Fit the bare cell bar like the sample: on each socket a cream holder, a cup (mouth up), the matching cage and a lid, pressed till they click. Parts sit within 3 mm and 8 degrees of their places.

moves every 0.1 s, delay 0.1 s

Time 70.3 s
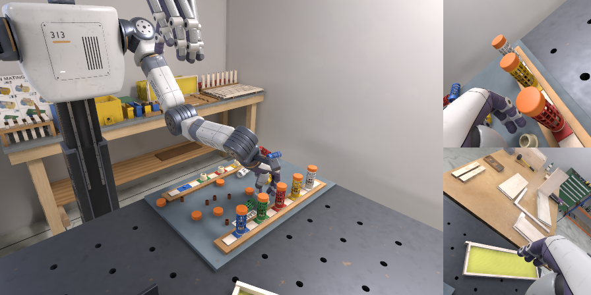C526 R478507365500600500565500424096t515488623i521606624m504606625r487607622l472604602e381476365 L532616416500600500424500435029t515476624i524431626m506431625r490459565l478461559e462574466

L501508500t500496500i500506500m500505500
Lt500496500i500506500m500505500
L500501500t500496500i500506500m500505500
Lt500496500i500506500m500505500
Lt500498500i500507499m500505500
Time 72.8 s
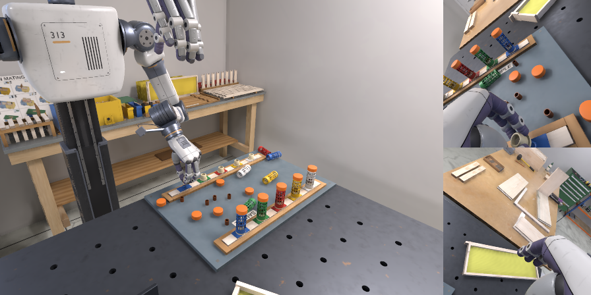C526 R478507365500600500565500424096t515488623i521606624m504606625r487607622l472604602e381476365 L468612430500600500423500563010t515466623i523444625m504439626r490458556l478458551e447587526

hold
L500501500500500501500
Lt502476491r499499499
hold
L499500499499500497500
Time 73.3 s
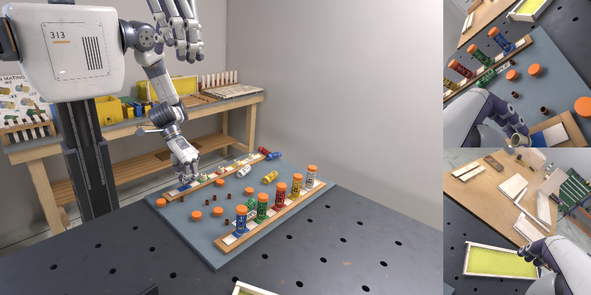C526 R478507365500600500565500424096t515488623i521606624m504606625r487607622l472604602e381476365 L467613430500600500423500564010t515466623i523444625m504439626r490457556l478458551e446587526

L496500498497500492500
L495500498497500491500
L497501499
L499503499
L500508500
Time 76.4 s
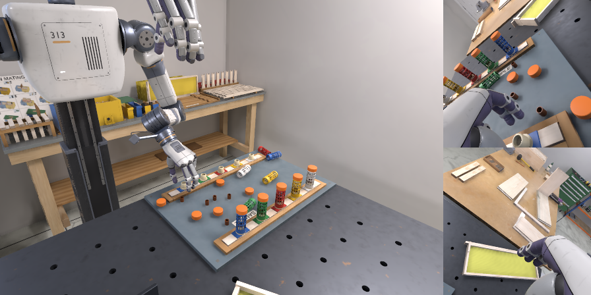C526 R478507365500600500565500424096t515488623i521606624m504606625r487607622l472604602e381476365 L466614429509600497423509563070t515497624i525412626m507411626r490459560l478460554e443587528

L531483474502496504500t500501500r500500502e521503462
L539490467502496506500t500499500r500500502
L539494467502496506500r500500502
L532497473501497504500r500500502
L523499481500498502500r500500502
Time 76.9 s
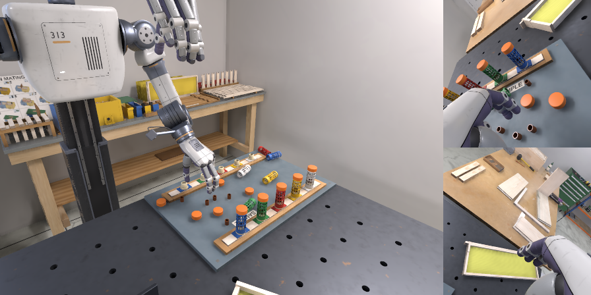C526 R478507365500600500565500424096t515488623i521606624m504606625r487607622l472604602e381476365 L482607416501600500419501558080t515501624i524406625m507405625r490459564l479461559e452588510

L512501491r500500502
hold
hold
hold
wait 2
L500500500t500501500i499498500m499506499
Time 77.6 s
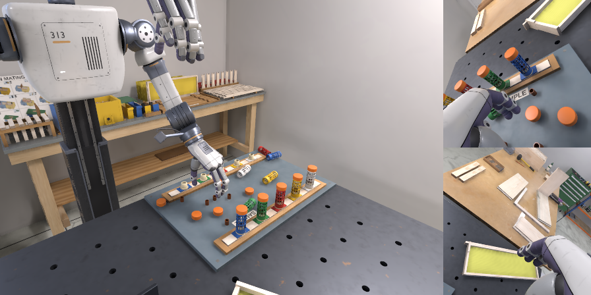C526 R478507365500600500565500424096t515488623i521606624m504606625r487607622l472604602e381476365 L487608412500600500418500557080t515501624i524406625m507405625r490459566l479461559e455587504

Lt500505500i497494500m498526492
Lt500509499i494491499m498541474
Lt500510499i493492499m500539459
Li495495499m502523461
hold
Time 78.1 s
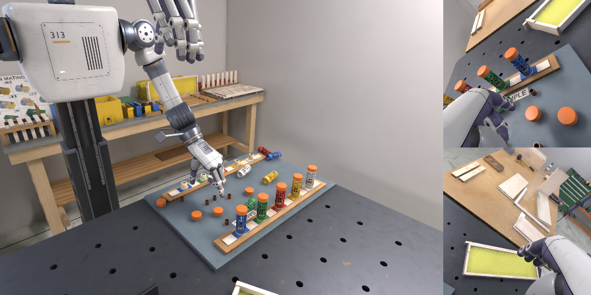C526 R478507365500600500565500424096t515488623i521606624m504606625r487607622l472604602e381476365 L487608412500600500418500557072t515511623i517395624m506452590r490459566l479461559e455587504

hold
Lm500501497
Lt500490501i500505501
L500501500t500484502i500511502
L500503500t500485501i500514501
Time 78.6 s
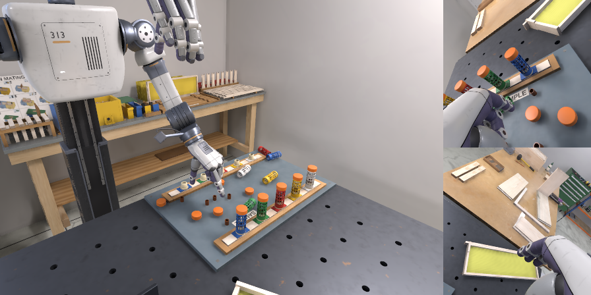C526 R478507365500600500565500424096t515488623i521606624m504606625r487607622l472604602e381476365 L487608412500600500418500557064t515506624i515398625m506457575r490459566l479461559e455587504

L500504500t500489500i500513500
L500505500500499501500t500490500i500511500
L500505500t500487500i500512500
L499505500t500488500i500512500
L499506500t500490500i500512500
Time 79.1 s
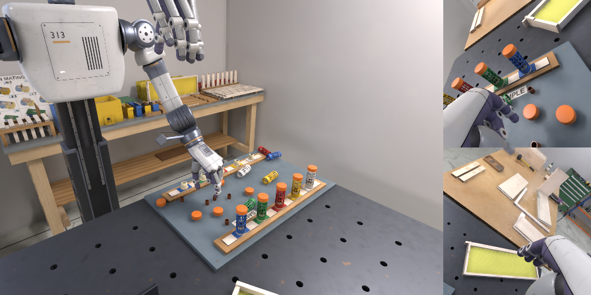C526 R478507365500600500565500424096t515488623i521606624m504606625r487607622l472604602e381476365 L487610412499600500417500556033t515486625i516419626m506457574r490459566l479461559e454587504

L500506500t500492500i500511500
L500506500t500497500i500505500
L500506500t500496500i499504500
L500506500t500497499i500504499
L500505500t501488497i501513497m500500498r500500498l500499499
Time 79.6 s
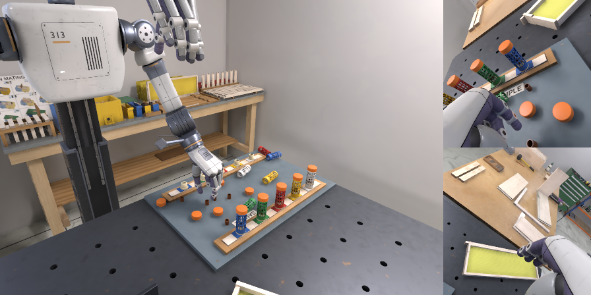C526 R478507365500600500565500424096t515488623i521606624m504606625r487607622l472604602e381476365 L487613412499600500417500556017t515476625i515431626m506457574r490459566l479461559e454588505

L500505500t500494499i500506499m500500499r500501500l500499500
L500504500t501489497i501510497m500500498r500500498l500500498
L500504500t499505502i499493502m500500501r500500501l500500501
L500504500t499507502
L500503500i499492502
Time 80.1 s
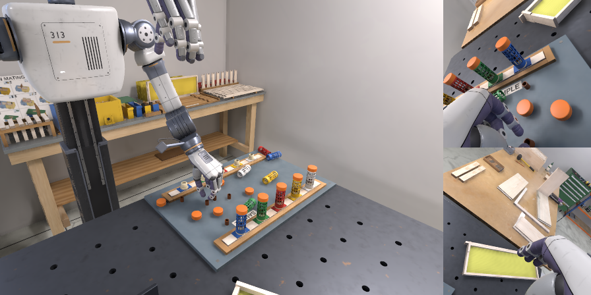C526 R478507365500600500565500424096t515488623i521606624m504606625r487607622l472604602e381476365 L487615412499600500417500556007t515469624i516437625m506457573r490460565l478461559e453588506

L500502500t500503500
hold
L500501500
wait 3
L500504500t500495500i500505500
L500508500501500499500
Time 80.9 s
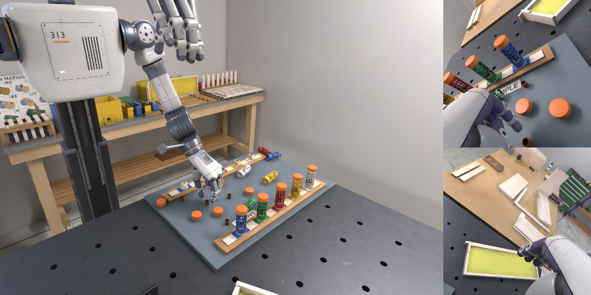C526 R478507365500600500565500424096t515488623i521606624m504606625r487607622l472604602e381476365 L487616412499600500417500556014t515474624i515433625m506457574r490460566l478461560e453588506

L500508500t500495500i500505500
L500506500t500496500i500506500
Lt500496500i500506500
Lt500496500i501506500
Lt500496500i501506500
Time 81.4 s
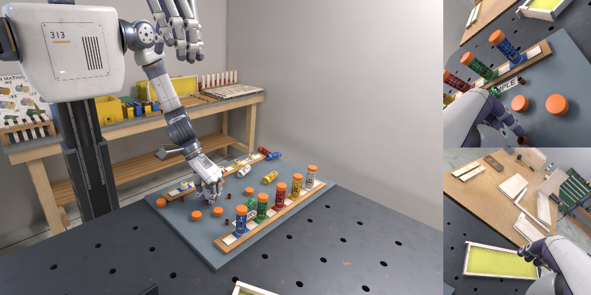C526 R478507365500600500565500424096t515488623i521606624m504606625r487607622l472604602e381476365 L487619412500600501417500556003t515467624i516441626m506457574r490460566l478461560e452588506

Lt500497499i501505498
Lt500492497i501509496m500500498r500500498l501500498
L501498500t501487495i502512494m500500497r500500497
L502490503i502511496m500500497r500500497l501500497
L504481509i502511496m500500497r500500497
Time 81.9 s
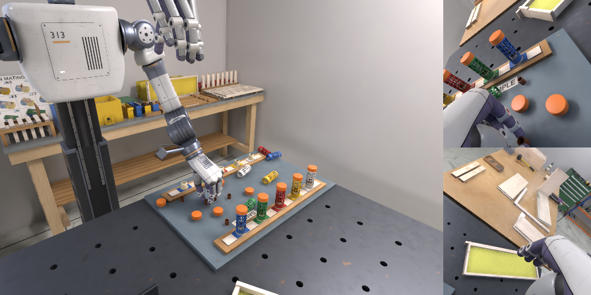C526 R478507365500600500565500424096t515488623i521606624m504606625r487607622l472604602e381476365 L487619412500600501417500556000t515466624i516444625m506457572r490460564l479461558e452588506

L511480525500501500500i502512496m500500497r500500497l501500498e513494522
L519486541500502500500m500500497r500500497l500500498
L526491554500502500500
L528494558500503501500t501489497m500500497r500499497l500500498
L528495559500503501500
